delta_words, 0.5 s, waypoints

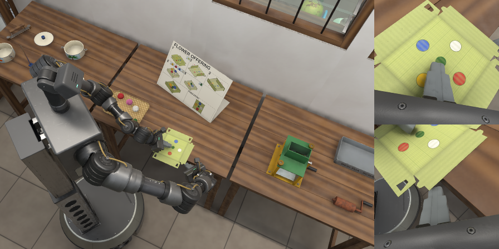R 93 1774 740, -40 64 65, 85 0 53, 0. L -8 1752 846, 66 74 9, 14 0 -99, 0. Base. Camera 1768, 5 87 49, 100 -5 0

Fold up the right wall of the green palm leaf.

R left 12 up 33 away 24 tipaway 0 open 1 L down 5 tipaway 0 open 1 B500500500
